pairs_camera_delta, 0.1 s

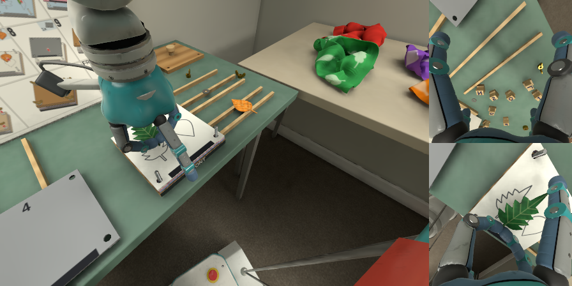R -92 0 274, -3 62 79, 69 -56 46, 0, tips 0 -5 112, 84 0 118, 0 6 112, -83 0 118. L -407 139 73, 0 64 77, 77 49 -41, 126, tips 0 86 115, 85 0 115, 0 -86 115, -86 0 115. Base. Head -30 50. Camera 1074, 0 -64 -77

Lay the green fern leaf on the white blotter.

R: position x=+0 y=+11 z=+12 rotation rx=-0.1 ry=-0.1 rz=+0.0 thumb thumb_x=+0 thumb_y=+4 thumb_z=-3 index index_x=+0 index_y=+0 index_z=+0 middle middle_x=+0 middle_y=-6 middle_z=-4 ring ring_x=+0 ring_y=+0 ring_z=+1 | L: position x=+0 y=+0 z=+0 thumb thumb_x=+0 thumb_y=+0 thumb_z=+0 index index_x=+0 index_y=+0 index_z=+0 middle middle_x=+0 middle_y=+0 middle_z=+0 ring ring_x=+1 ring_y=+0 ring_z=+0 | base forward=+0 left=+0 turn_left=+0.0
